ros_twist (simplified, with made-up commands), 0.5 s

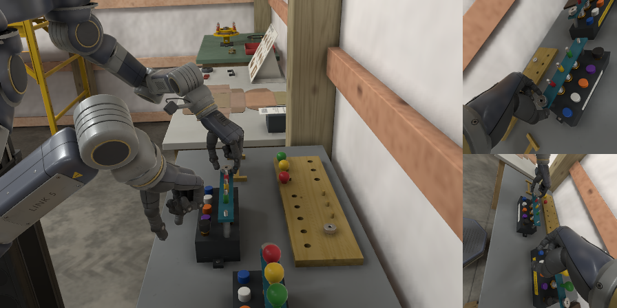R 364 -294 212, 0 0 -100, 46 89 0, 15, tips 15 25 124, 16 68 126, 6 43 74, -10 40 66, -22 39 60. L 442 72 126, -1 0 -100, -86 50 0, 21, tips 16 -22 124, 15 -72 125, 6 -43 73, -10 -40 63, -21 -39 58. Base. Camera 482 -848 598, -2 90 -43, 100 1 -4

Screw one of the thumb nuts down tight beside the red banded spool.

right_twist: {linear: {x: 0.000, y: -0.001, z: 0.000}, angular: {x: 0.00, y: 0.00, z: 0.00}}
right_gripper: {position: 0.015}
right_thumb: {thumb_x: 0.000, thumb_y: 0.000, thumb_z: 0.000}
right_index: {index_x: 0.000, index_y: 0.000, index_z: 0.000}
right_middle: {middle_x: 0.000, middle_y: 0.000, middle_z: 0.000}
right_ring: {ring_x: 0.000, ring_y: 0.000, ring_z: 0.000}
right_little: {little_x: 0.000, little_y: 0.000, little_z: 0.000}
left_twist: {linear: {x: 0.001, y: 0.000, z: -0.001}, angular: {x: -0.01, y: -0.01, z: 0.39}}
left_gripper: {position: 0.000}
left_thumb: {thumb_x: 0.000, thumb_y: -0.015, thumb_z: 0.000}
left_index: {index_x: 0.000, index_y: 0.014, index_z: 0.000}
left_middle: {middle_x: 0.000, middle_y: 0.000, middle_z: 0.000}
left_ring: {ring_x: 0.000, ring_y: 0.000, ring_z: 0.003}
left_little: {little_x: 0.000, little_y: 0.000, little_z: 0.000}
cmd_vel: {linear: {x: 0.000, y: 0.000}, angular: {z: 0.000}}
